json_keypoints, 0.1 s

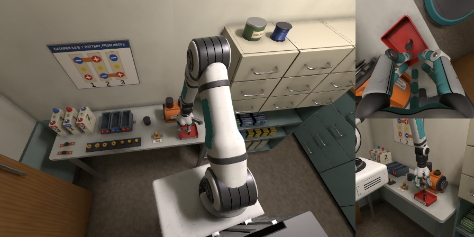R 515 -33 901, 0 0 -100, 16 99 0, 34, tips 0 -25 147, 24 -7 147, 14 20 146, -14 20 146, -24 -8 147. Camera 11 165 1777, 54 -16 -82, -29 -96 0
{"arm": {"points": [514.2, -32.9, 1020.6, 510.2, -59.6, 900.6, 519.0, -6.8, 900.5], "thumb": [0.0, -24.9, 146.7], "index": [24.0, -7.4, 146.5], "middle": [14.5, 20.0, 146.3], "ring": [-14.2, 20.2, 146.3], "little": [-23.9, -8.0, 146.5]}}

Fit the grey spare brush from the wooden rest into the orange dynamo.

{"arm": {"points": [523.9, 16.1, 1018.6, 519.5, -10.6, 898.7, 528.3, 42.3, 898.6], "thumb": [0.0, -24.9, 146.0], "index": [24.2, -7.4, 146.5], "middle": [14.6, 20.1, 146.3], "ring": [-14.3, 20.3, 146.3], "little": [-23.9, -8.0, 146.6]}}
